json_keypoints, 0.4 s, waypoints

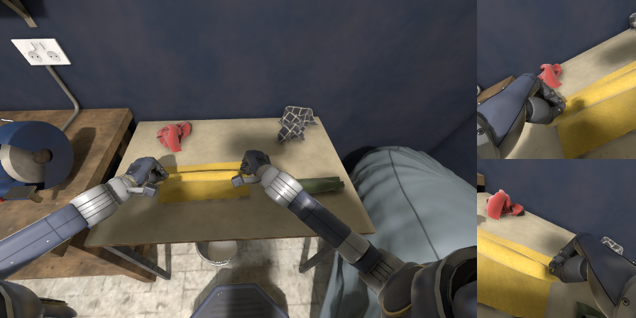R 510 -44 870, 32 31 -90, 94 1 34, 0, tips 13 40 125, 20 49 125, 4 49 126, -13 47 121, -28 49 109. L 488 227 881, 33 -24 -91, -94 0 -34, 0, tips 15 -44 123, 23 -48 125, 4 -48 127, -13 -47 122, -28 -49 109. Base. Head -3 50. Camera 111 -3 1403, 64 -4 -77, -5 -100 0
{"right": {"points": [471.4, -80.5, 977.2, 500.7, -43.6, 866.4, 519.5, -43.4, 873.3], "thumb": [13.4, 39.8, 125.0], "index": [19.8, 48.6, 125.0], "middle": [4.2, 48.6, 126.3], "ring": [-12.5, 46.8, 121.4], "little": [-27.9, 48.6, 109.1]}, "left": {"points": [447.8, 256.0, 990.8, 478.4, 226.9, 878.0, 497.2, 226.9, 884.9], "thumb": [15.1, -43.8, 123.3], "index": [23.4, -47.9, 124.9], "middle": [3.6, -48.1, 126.6], "ring": [-12.5, -47.4, 122.0], "little": [-27.9, -49.3, 109.4]}, "base": [0.0, 0.0, 0.000], "head": [-0.054, 0.872]}

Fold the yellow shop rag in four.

{"right": {"points": [427.0, -77.8, 950.9, 470.7, -45.8, 843.4, 488.5, -45.7, 852.5], "thumb": [17.4, 63.9, 115.1], "index": [19.8, 35.9, 119.9], "middle": [4.4, 41.8, 122.6], "little": [-27.8, 48.6, 109.1]}, "left": {"points": [406.3, 255.9, 959.9, 451.5, 230.7, 851.1, 469.3, 230.9, 860.3], "thumb": [17.5, -61.8, 115.7], "index": [19.7, -37.2, 120.4], "middle": [4.8, -40.7, 122.3], "little": [-27.7, -49.5, 109.4]}, "base": [-0.1, 0.0, 0.000]}
